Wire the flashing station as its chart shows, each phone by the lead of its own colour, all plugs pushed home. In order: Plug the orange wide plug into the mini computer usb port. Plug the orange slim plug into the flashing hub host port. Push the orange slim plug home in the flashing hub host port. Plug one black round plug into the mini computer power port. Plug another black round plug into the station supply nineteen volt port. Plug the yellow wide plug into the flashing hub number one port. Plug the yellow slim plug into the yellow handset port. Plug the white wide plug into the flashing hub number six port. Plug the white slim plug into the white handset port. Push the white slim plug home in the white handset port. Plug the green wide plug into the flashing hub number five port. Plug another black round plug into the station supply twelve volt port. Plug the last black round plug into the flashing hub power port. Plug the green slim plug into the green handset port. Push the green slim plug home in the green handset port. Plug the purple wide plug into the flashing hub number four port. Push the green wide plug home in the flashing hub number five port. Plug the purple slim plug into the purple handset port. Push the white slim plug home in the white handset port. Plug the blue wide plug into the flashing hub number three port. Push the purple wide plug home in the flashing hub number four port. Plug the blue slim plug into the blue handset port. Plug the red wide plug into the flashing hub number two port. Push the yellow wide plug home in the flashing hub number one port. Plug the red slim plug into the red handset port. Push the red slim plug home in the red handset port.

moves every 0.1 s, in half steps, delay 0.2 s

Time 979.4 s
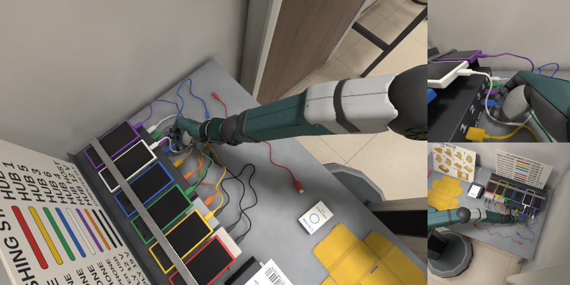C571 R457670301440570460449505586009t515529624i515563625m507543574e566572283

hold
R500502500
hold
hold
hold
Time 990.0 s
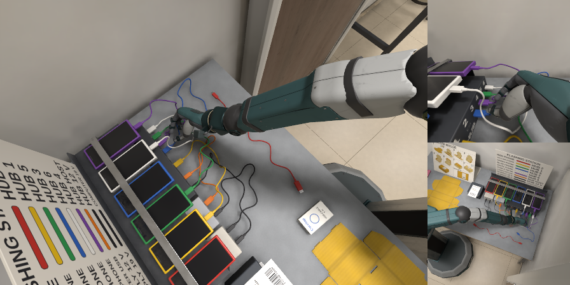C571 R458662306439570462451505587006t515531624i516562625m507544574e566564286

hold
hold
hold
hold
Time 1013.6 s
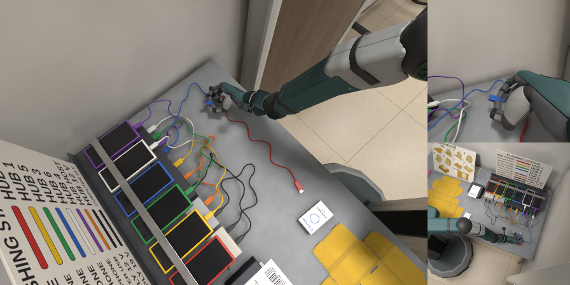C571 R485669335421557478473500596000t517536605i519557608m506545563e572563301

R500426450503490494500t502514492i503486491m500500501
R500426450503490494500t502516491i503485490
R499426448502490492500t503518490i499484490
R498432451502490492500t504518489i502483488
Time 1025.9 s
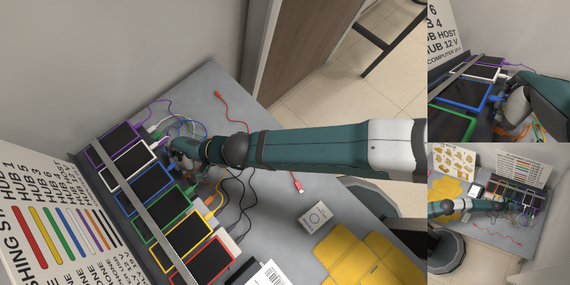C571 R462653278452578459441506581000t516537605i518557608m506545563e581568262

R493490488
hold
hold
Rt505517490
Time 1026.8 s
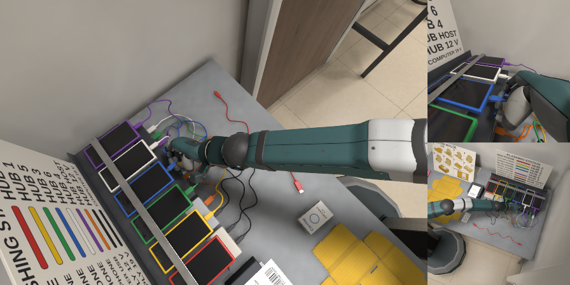C571 R462653278452578459441506581000t515537605i518557608m506545563e581568261

R497496490
R496496489
hold
R495496487
R495496487
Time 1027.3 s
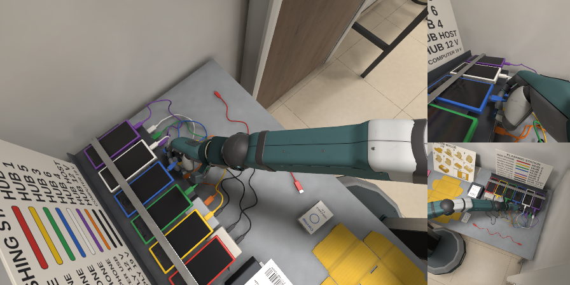C571 R462653278452577459441506581000t515537605i518558608m506545563e581568261

hold
R494494489503498501500
hold
hold
hold
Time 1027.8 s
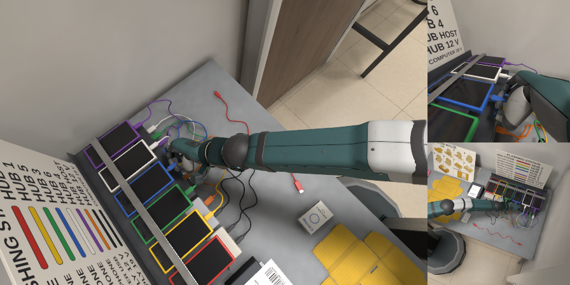C571 R462653277452577459441506580000t515537604i518558608m506545563e581568261

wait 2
R494496489
hold
R494498489
hold
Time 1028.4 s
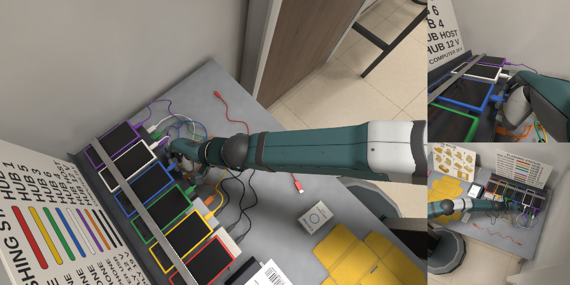C571 R462653277452577459441506580000t514537604i518558608m506545563e581569261

hold
R493496488
hold
hold
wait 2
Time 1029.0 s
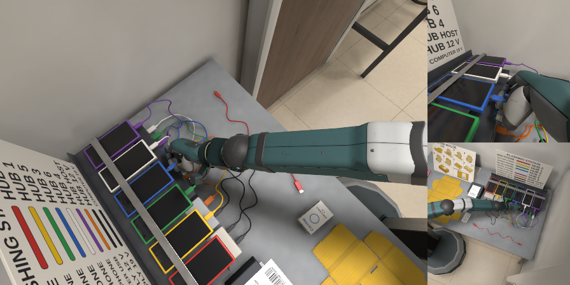C571 R462653277452577459441506580000t514538604i518558608m506545563e581569261

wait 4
R493496488
R492494486
R491494484503496501500
hold
R495498487
R495496487
hold
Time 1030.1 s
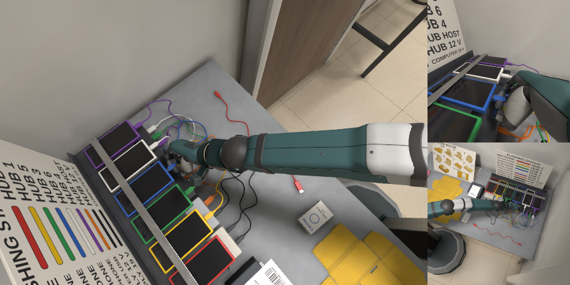C571 R461653276452577459440505580000t514538604i518558608m506545562e581570261

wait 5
Rt506518490i505478485
Rt506519489
Ri505477484
hold
hold
hold
hold
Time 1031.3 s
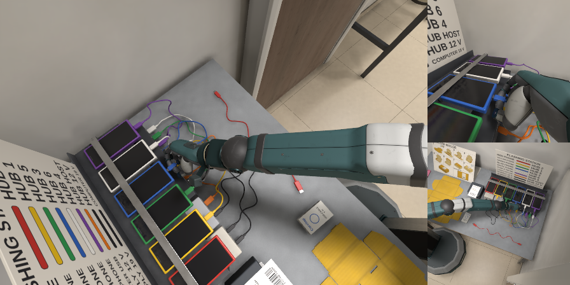C571 R461653276452577459440505580000t514538604i518558608m506545563e581570261

R495494487501498502500
hold
R494494485502498504500
R493494483500498504500
R493494483500498504500
R493494483500498504500
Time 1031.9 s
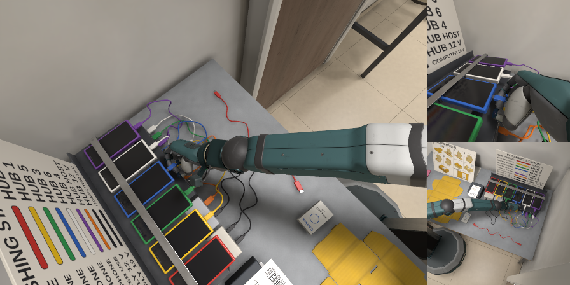C571 R461653276451577459440505580000t514539604i518559608m506545562e581569261

hold
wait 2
R493494483
R494494485
hold
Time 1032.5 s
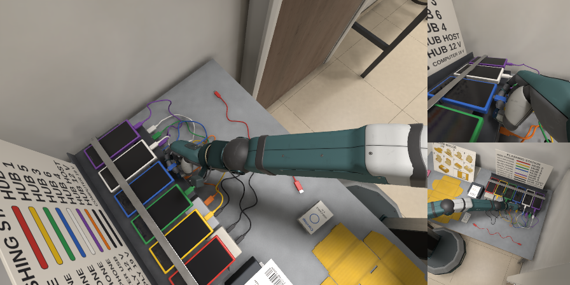C571 R461653276449575458441504581000t514539604i518559608m506545562e581569260

hold
R495494487505494497500
R495494487508492493500
R495494487508492493500
R495496487508490493500
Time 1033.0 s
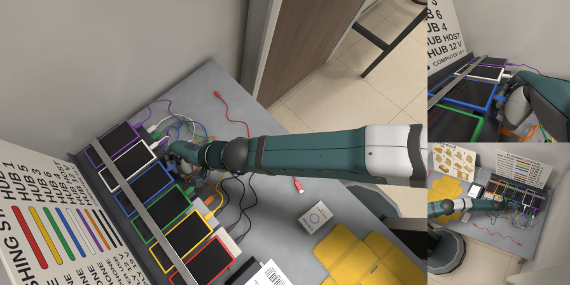C571 R461653276449575458441504580000t514539604i518559608m506545562e581569260

R494498485508490493500
R494498485508490493500
hold
hold
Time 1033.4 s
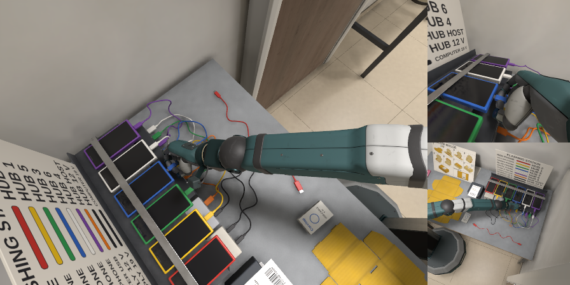C571 R461653276455580460437504578000t514539604i518559608m506545563e581571260

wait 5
R496498489503498501500t505515492i504479487
R497498490501500502500t505512494i504482490
R498498492500500504500t504511495i503484491
R499498494500500504500t504509496i503485492
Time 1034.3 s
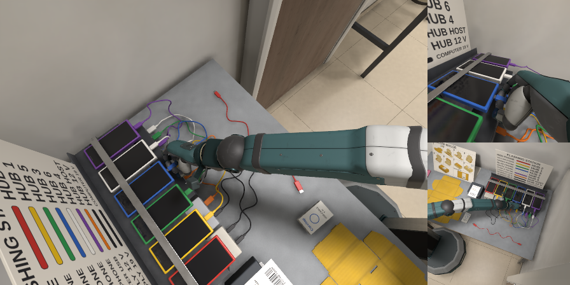C571 R461653276457581460436504577000t515539604i518559608m506545563e581572260

R500498496500500504500t504508497i503486493
R500498496500502504500i503487493
Rt504507497
Rt503507497
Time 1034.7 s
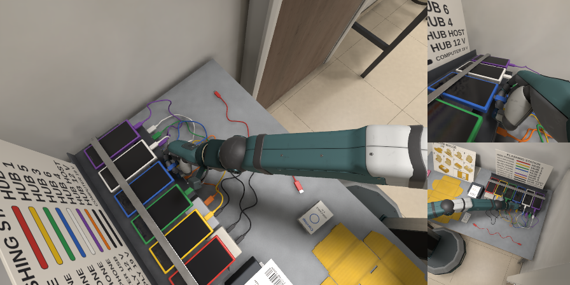C571 R461653276455580460437503578000t515538604i518559609m506545563e581571260

Ri498488493
hold
Rt503506498i497489495
Rt503504499i499491496
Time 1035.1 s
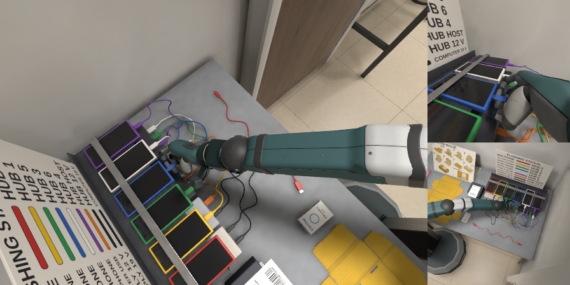C571 R461653276453579460438502578000t516538605i523559609m506545563e581570261

Rt503503499i500492496
Rt502502499i501493497
Ri501494497m500500501
Rt501502500i501495498m500499502
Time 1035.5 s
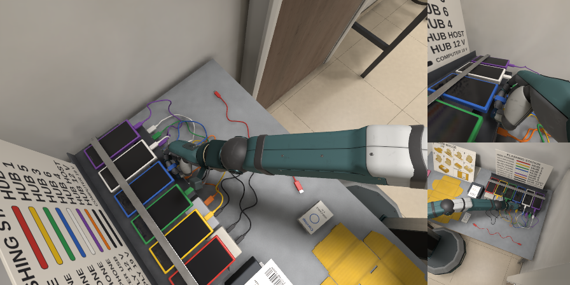C571 R461653276453579460437502578000t517537605i518559609m506545563e581570260

Rt501501500m500499503
Rm500499503
R498500496500500500500i501495498m500500503
Rm500500503
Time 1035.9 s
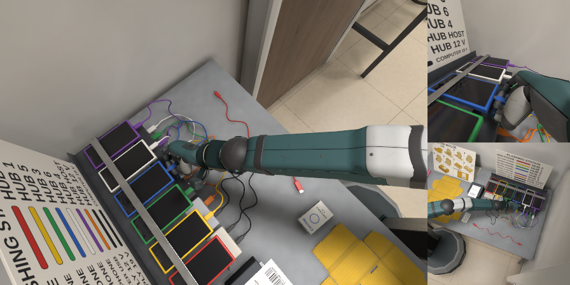C571 R461653276453579460437502578001t517536606i518559609m506544564e581570260

hold
Rm500500502
Rt500501499i501496498
R500498500501500502500
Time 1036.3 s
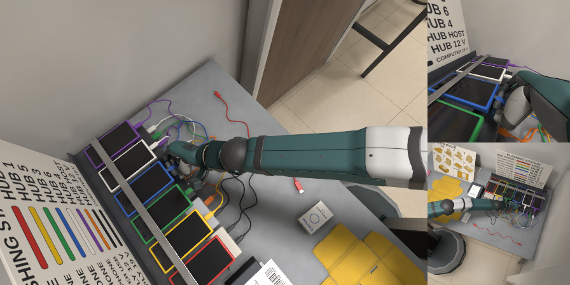C571 R460653276453579460437502578001t517535606i518559609m506544568e581571260

R500498500499502507500m500500501
R498498501498504513500
R498498501495506516500t500502500
R498498501496506518500
R498498501496506518500
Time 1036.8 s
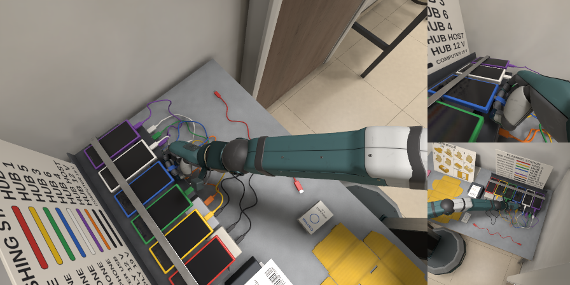C571 R460653276449576460439500579002t517535606i518559609m507544569e581570260

R498498501495504516500
R500500500497504511500
R500500500
hold
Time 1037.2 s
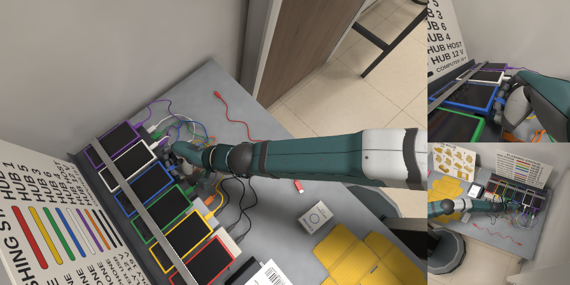C571 R460652276440569460441496581002t517534606i518559609m507544569e581570260

hold
hold
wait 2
R501498502t501505497i501495498
R504498503t501508496i501493497m500500498
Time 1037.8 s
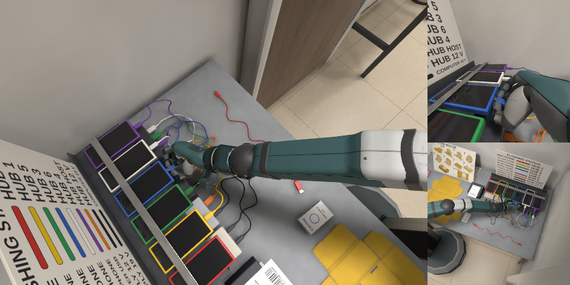C571 R459652276437567460442495582002t517534606i518559609m507544569e581570260

R506498506m500500497
R508498507
Rm500500497
R503502501t501505498i501495498m500500497
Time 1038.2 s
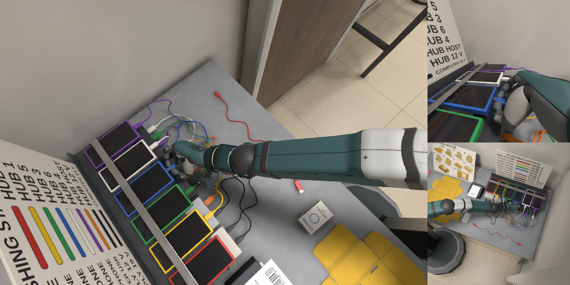C571 R460652277437567460443494582001t517535606i518558609m507544567e581570261

hold
Rm500501498
Rt500505497
R503500501
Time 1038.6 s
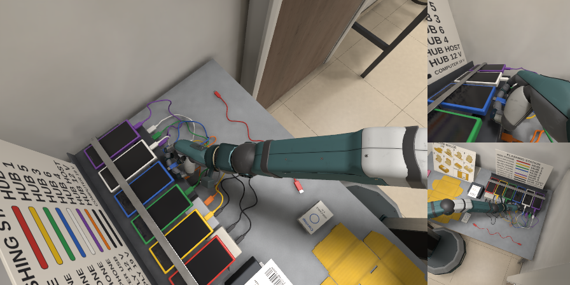C571 R460652277437567461443494582001t517535606i518558609m507544564e581569261

R512498509497502499500
R521496518495506496500
R526494522494506497500
R530496522495506496500
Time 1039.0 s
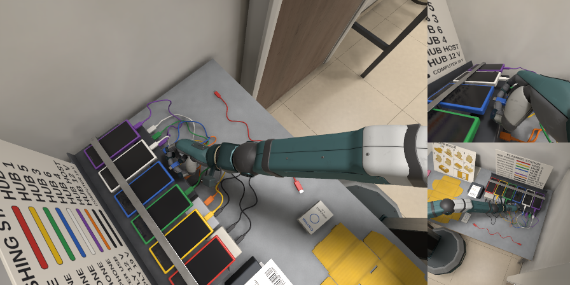C571 R462652278437567461444496583001t516535606i519558609m507545563e581568261

R548498526496506497500
R566498530497508499500
R582498533499508498500
R584498532499508498500t501507497i501494497
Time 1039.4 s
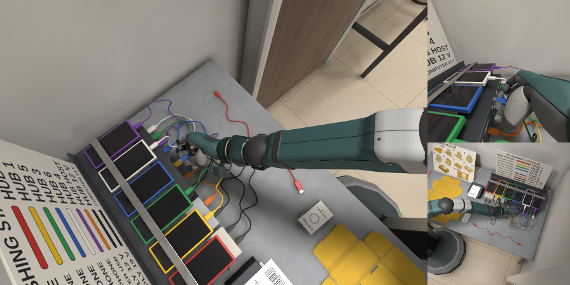C571 R470652283436567462448499585001t516535606i519558609m507545563e582559264

R585498531500508500500t501507496i501493496
R585502531500508500500t501508496i501492496
R583510534500508500500t501509495
R576522534499508498500t501510495i502491495
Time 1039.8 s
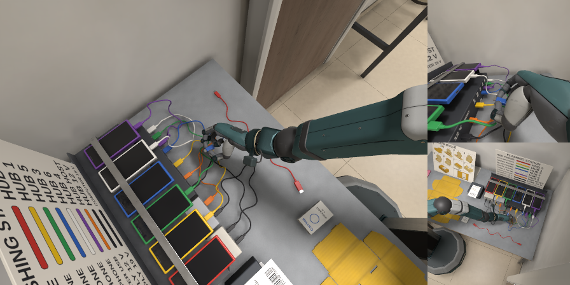C571 R487651290434567465453500588001t516536605i518558609m507545563e584547268

R556538531500508500500
R534552525500506500500
R516562521t501507496i500494497m500500499
R505564518500502500500t502504498i500496498
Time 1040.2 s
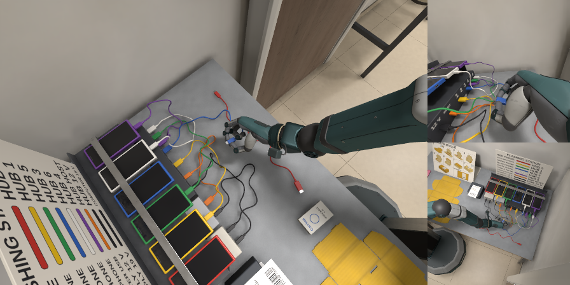C571 R501657296432567469459500591001t515536605i519558609m507545563e586544273

R501558513500502500500
R501550511t502505498i501495498
R502540508m500500501
R502534504
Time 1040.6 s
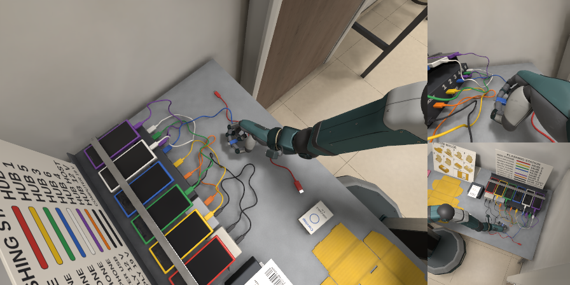C571 R502669299432567471460500592001t516535606i518558609m507545562e585555275

R501532502
R503530501
R501522502
R501516502
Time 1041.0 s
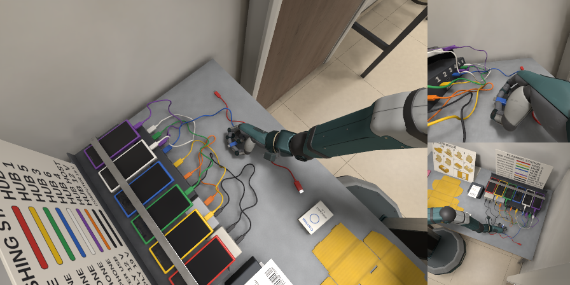C571 R502676300432567471460500592001t516535606i518558609m507545563e585563276

R501512502
R501512502
R501508502
hold
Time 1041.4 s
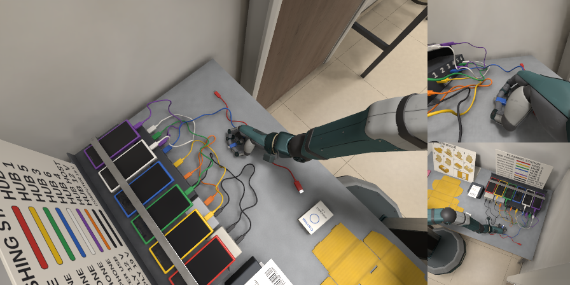C571 R502680300432567471460500592001t516535606i518558609m507545563e586567276

hold
hold
Rt500507497
Rt500508496i501493497
hold
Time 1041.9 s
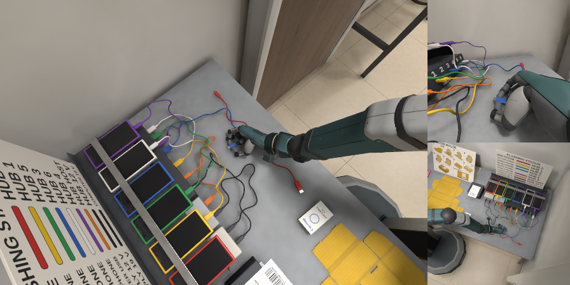C571 R502681300432567471461500592001t517535606i518558609m507545563e586568276

Rt501509495i502492496m500500499
Rt501510495i502491496
hold
hold
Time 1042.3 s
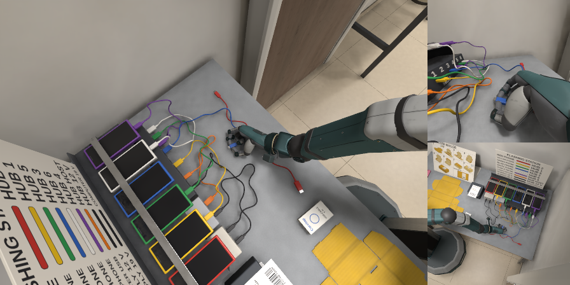C571 R502681300432567471461500592001t516536605i519558609m507545563e586568276

R500498500
Rt500507496i500493497
Rt500502499i500498499
Rt500499500i500501500
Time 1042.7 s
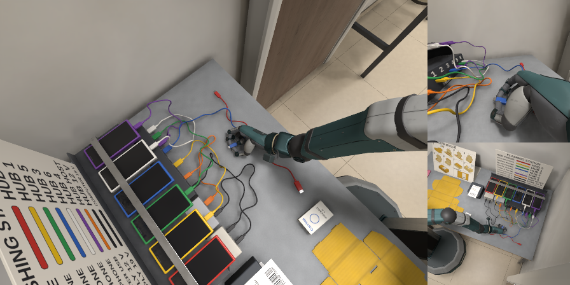C571 R502680300432567471461500592001t516536606i519558609m507545562e586568276

Rt501497500i501503500
Rt501496501i501503499
hold
R500498500t500499500i499503500m500500501
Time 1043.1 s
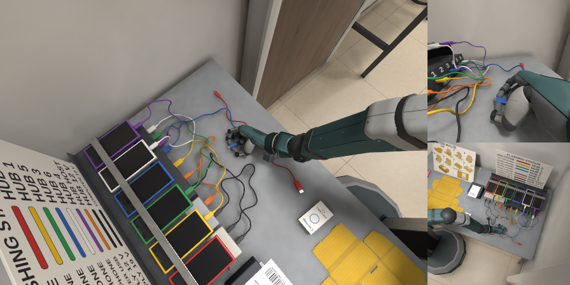C571 R502680300432567471461500592003t516534606i519560609m507545562e586568276

Rt501501500i499502500m500499505
Rt501501500i499501500m500498507
Ri499499499m500499508
Rm500500506
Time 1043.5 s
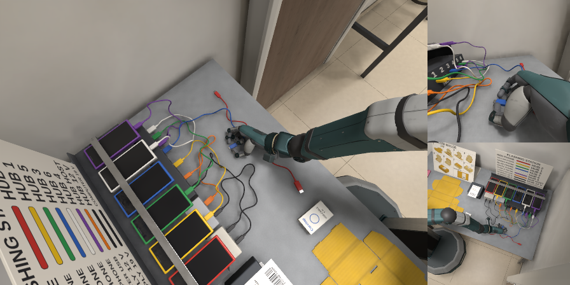C571 R502680300432567471461500592007t517532606i519563609m507545564e586568276

Rm500500502
Rm500500503
Rm499500504
hold
Rm499501504
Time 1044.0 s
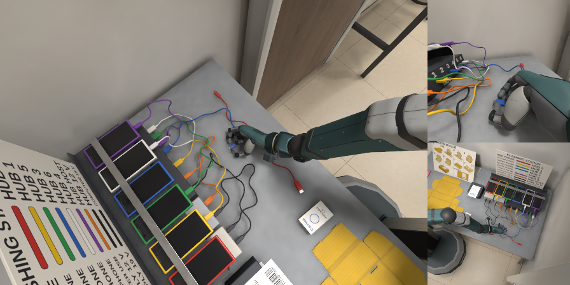C571 R502680300432567471461500592005t517532606i518562608m507543571e586567276

hold
Rm500501503
hold
R504502500
R509502504500502500500
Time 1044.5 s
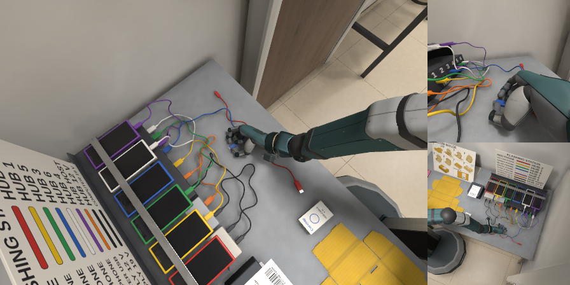C571 R502680300432567471461500592005t517532606i518562608m506543573e586567276

R513502507
R514502504
R508502502
hold
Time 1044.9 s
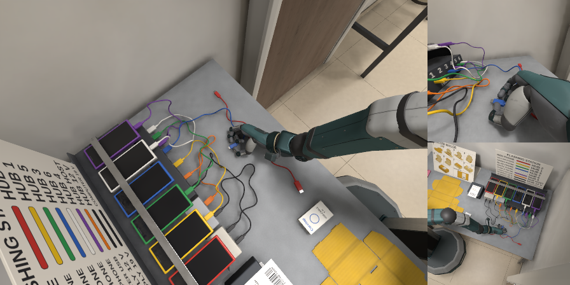C571 R504680301432567472461499592005t518532606i518562608m506544575e586567277

Rm500500499
R500500500498500501500m500500498
hold
hold
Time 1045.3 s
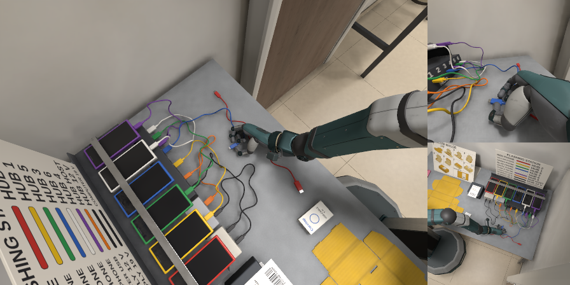C571 R505680301431567472462499592005t518532606i518562608m506544576e586567277

R500500500500500500500
hold
hold
R502504499
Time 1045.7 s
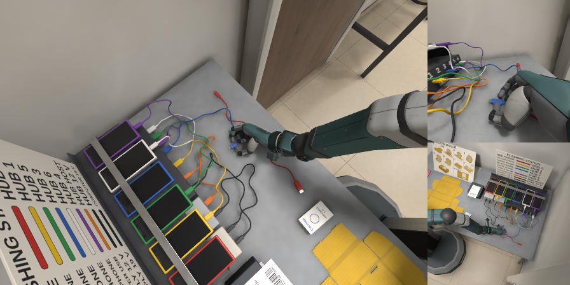C571 R505680301431567472462500592005t518532606i518562608m506544574e586567277

R503506501t500505500i501495500m500500501
hold
Rt500502500i501495500m500500501
Rt500499499i500499499
Rt500501498i500497498m500500499
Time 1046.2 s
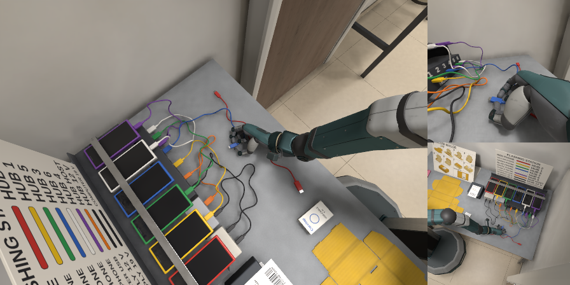C571 R505681301431567472462500592002t518534607i518559608m506544574e586567277

Rt500503498i500496498m500500497
Rm500500497
R502502499m500500497
Rt500504499m500500497
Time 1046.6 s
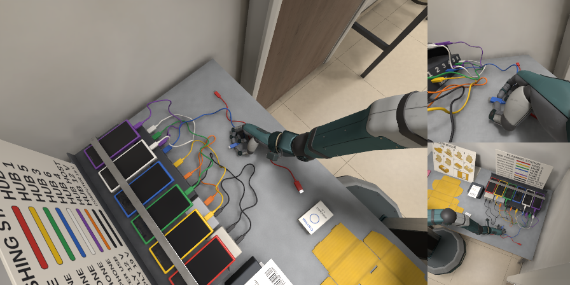C571 R505681302431567472462500592002t518534606i518558608m506544573e586567277

Rm500500497
Ri501496498m500500497
hold
R502498499m500500497
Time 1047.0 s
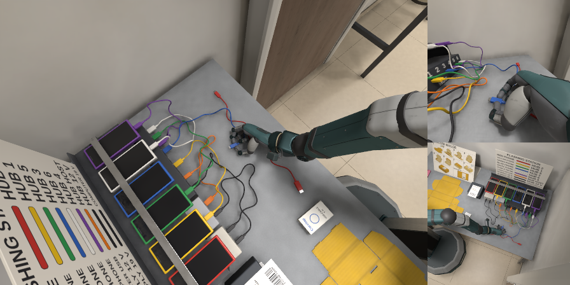C571 R505681302431567472462500592002t518534606i518558608m506544570e586567277

R500496500
R500496500
Rt500502499i500497499
R500498500
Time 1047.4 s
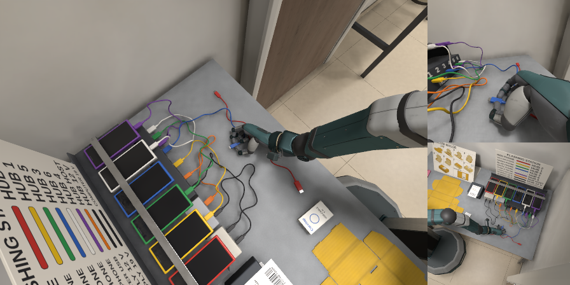C571 R505680301431567472462500593001t518534606i519558608m506544566e586567277

Rm500500501
Rm500500502
hold
Rt501503499i501497498m500500502
Rt501506497i501494496m500500501
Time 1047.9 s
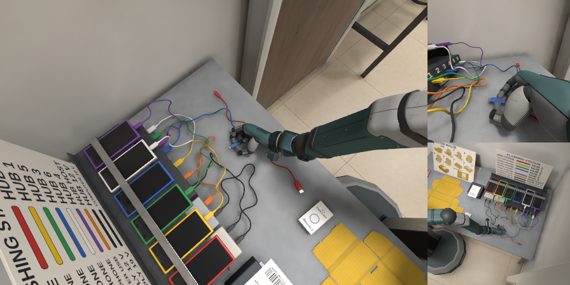C571 R505680301431567472462500593002t518534606i518558608m506544567e586566277

Rt501509496i502491495m500500498
hold
Rm500500497
Rm500501497
